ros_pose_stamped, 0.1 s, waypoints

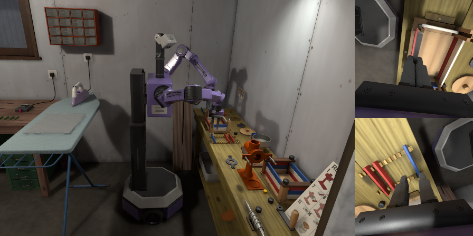R 425 -229 108, 0 0 -100, -96 27 0, 24. L 436 42 150, 0 0 -100, 100 0 0, 6. Base. Camera 10 -1675 760, 10 92 -38, 100 -9 4
right_pose: {position: {x: 0.4249, y: -0.2292, z: 0.1079}, orientation: {x: 0.602, y: -0.798, z: -0.003, w: 0.000}}
right_gripper: {position: 0.0243}
left_pose: {position: {x: 0.4357, y: 0.0417, z: 0.1500}, orientation: {x: 0.708, y: 0.706, z: 0.001, w: 0.002}}
left_gripper: {position: 0.0063}
base: {forward: 0.0000, left: 0.0000, turn_left: 0.000}

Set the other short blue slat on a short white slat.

right_pose: {position: {x: 0.4207, y: -0.2349, z: 0.0787}, orientation: {x: 0.683, y: -0.731, z: -0.003, w: 0.000}}
left_pose: {position: {x: 0.4361, y: 0.0420, z: 0.1498}, orientation: {x: 0.705, y: 0.709, z: 0.001, w: 0.000}}
left_gripper: {position: 0.0003}
base: {forward: 0.0000, left: 0.0000, turn_left: 0.001}
